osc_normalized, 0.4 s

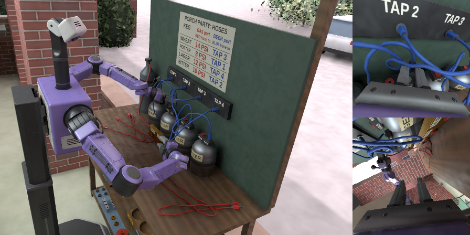R 474 -172 180, 9 99 -6, -28 -4 -96, 31. L 676 65 285, 88 -33 -33, -35 -94 0, 16. Base. Camera -166 -1292 984, 48 75 -45, 86 -50 8

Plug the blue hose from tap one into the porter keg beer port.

[-0.090, -0.063, -0.109, -0.268, -0.602, 0.405, 0.35, 0.000, 0.000, 0.000, 0.000, 0.000, 0.000, 0.99, 0.000, 0.000, 0.000]
